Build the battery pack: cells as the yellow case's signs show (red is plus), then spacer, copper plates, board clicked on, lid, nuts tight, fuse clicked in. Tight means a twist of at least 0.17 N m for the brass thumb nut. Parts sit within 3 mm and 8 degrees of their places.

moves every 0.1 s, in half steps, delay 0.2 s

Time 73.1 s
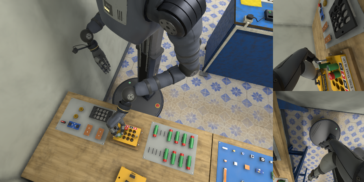C564 R449694380561537430479593531096t515488623i521606624m504606625r487607622l472604602e473629467 L474692280522570432595500531006t516468624i515440626m507455563r490457555l478458550e559644349

hold
Lt500493498i501507498
L500500500t500498499i500503499
Lt500501500i500499500
Lt500502500i500498500
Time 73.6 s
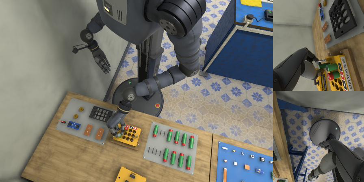C564 R449694380561537430479593531096t515488623i521606624m504606625r487607622l472604602e473629467 L474692280521571433595500531007t516469624i515440626m507455563r490457555l478458550e559644350

Lt500503500i499497500
Lt500504500i499496500
Li500494500m500502503r500503503l500502504
Lm500501503r500502506l500501503
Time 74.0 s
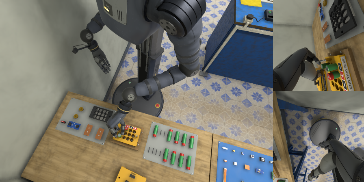C564 R449694380561537430479593531096t515488623i521606624m504606625r487607622l472604602e473629467 L474692280521571432595500531012t516473624i515437626m507455563r490457555l478458550e559644350

Lt499500500m500501507r500501504l501502505
Lr500500506l500501503
L500496500i500500499
L500476500m500500502r500500504l500500502
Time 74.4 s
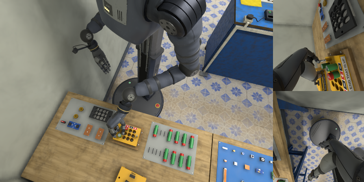C564 R449694380561537430479593531096t515488623i521606624m504606625r487607622l472604602e473629467 L474692280521571432595500531015t515474624i515432626m507457569r490460561l478460556e559644350

L504456499502500500500m500500502
L526448497518504501500m500500502l501500502
L550452495536510499500m500500502r500500501
L566466493549516501500m499500502l500500502
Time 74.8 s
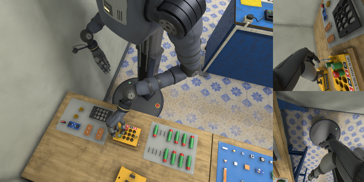C564 R448694380562537430479593531096t515488623i521606624m504606625r487607622l472604602e473629467 L476684280521574436595499530014t515474624i515432625m507457572r490460565l478461558e563642346

L574480494555518502500
L576490494557518501500
L574496494557518499500
L570502493557516499500
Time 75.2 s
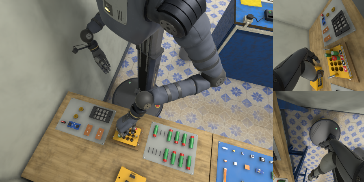C564 R449694380561537430479593531096t515488623i521606624m504606625r487607622l472604602e473629467 L493680280514594470599490513014t515474624i515432625m506457574r490460566l478461560e583627323

L568508491555516500500e539388407
L569516489555514500500e519426441
L567522487555514500500e502468467
L563530490557514501500e484506479
